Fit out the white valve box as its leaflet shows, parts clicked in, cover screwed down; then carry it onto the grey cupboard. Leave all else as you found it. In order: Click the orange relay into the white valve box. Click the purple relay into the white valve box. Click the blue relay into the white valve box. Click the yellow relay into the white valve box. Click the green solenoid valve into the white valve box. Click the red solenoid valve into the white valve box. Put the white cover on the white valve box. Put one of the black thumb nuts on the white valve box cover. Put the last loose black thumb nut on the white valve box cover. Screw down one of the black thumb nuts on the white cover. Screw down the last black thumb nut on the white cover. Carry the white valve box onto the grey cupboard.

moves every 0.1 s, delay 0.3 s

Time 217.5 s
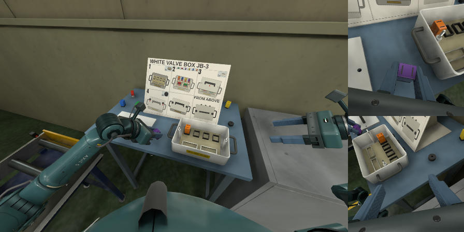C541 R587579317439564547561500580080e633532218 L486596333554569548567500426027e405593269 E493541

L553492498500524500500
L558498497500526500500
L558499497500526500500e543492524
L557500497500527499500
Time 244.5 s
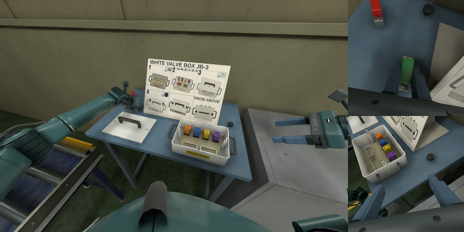C541 R589578317440564547561500579080e633538217 L448609394511572568599500484019e408566290 E493541

L501459500
L503451497500501500500
L513452488500506500500
L525461477500511500500
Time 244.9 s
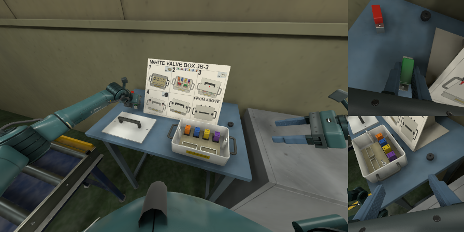C541 R589578317440565547561500579080e633537217 L448602394511573568599500484019e407564290 E493541

L535476467500517500500
L541489462500520500500
L544497459500521500500
L545499459500522499500
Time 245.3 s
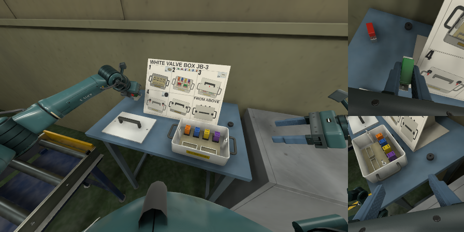C541 R589578317440565547561500579080e633537217 L455584388518572567596501474019e404557290 E493541

L546500459499523499500
L547500459499524500500
L548501460500526500500
L548503460500527500500
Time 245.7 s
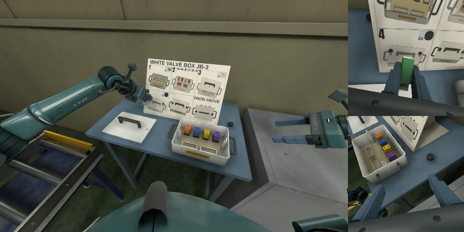C541 R589578317440564547561500579080e633537217 L473582371537572559584501446019e400558287 E493541

L548504461500528499500
L549504461499528500500
L548503462499528500500
L548502462500527500500
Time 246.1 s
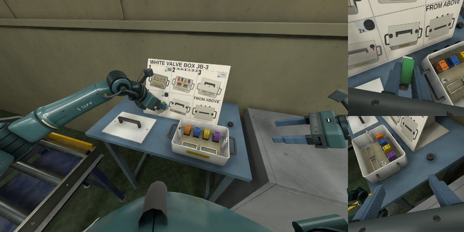C541 R589578317440565547561500579080e633538217 L496582352558572538554501416019e404560289 E493541

L547502462500527499500
L547502462500526500500
L546502462499526500500
L545501463499525500500
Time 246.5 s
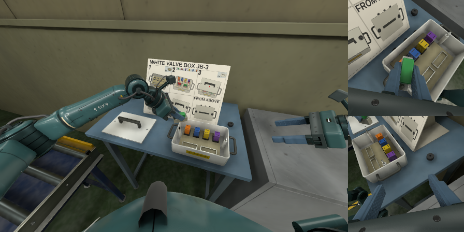C541 R589578317440565547561500579080e633537217 L516583336569572512516501401019e414563295 E493541

L541504466500523500500
L534509471500520500500
L521518482500512500500
L508524493
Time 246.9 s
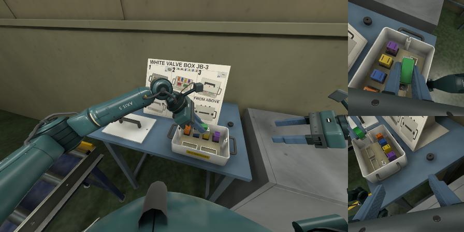C541 R589578317440565547561500579080e633537217 L533584322568572489484500401019e426563299 E493541

L501517499500501499500
L499506500
L500501500500500500500
hold
